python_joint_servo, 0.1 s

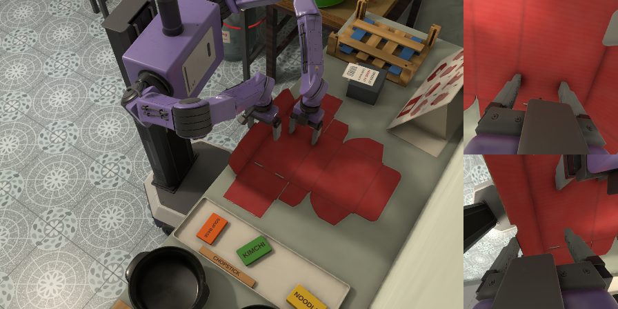R joints 124 21 58 121 -53 -71 24, 372 -38 78, 5 -1 -100, 99 -14 5, 94. L joints 113 20 49 95 -44 -56 -27, 489 40 17, -3 -20 -98, -99 14 0, 79. Torso joints 686. Base. Camera 778 -924 1387, -29 48 -83, 89 45 -6
right.servo_j([2.163, 0.363, 1.005, 2.105, -0.921, -1.237, 0.424])
right.gripper.move(0.094)
left.servo_j([1.964, 0.342, 0.856, 1.667, -0.766, -0.980, -0.475])
left.gripper.move(0.079)
torso.move(0.686)
base.move(0.000, 0.000, 0.000)

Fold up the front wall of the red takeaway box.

right.servo_j([2.149, 0.371, 0.994, 2.030, -0.921, -1.255, 0.366])
left.servo_j([1.940, 0.339, 0.848, 1.662, -0.784, -0.960, -0.487])
left.gripper.move(0.080)
torso.move(0.685)
